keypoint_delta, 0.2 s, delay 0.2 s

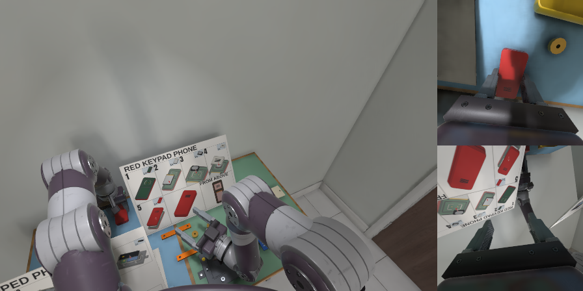R -98 642 315, -82 -1 57, -57 0 -82, 75. L -416 808 445, -1 100 0, -90 -1 -43, 48. Base. Camera 831, 0 69 72, 100 0 0

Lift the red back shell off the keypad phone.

L500469485509499503491499494 B500500500
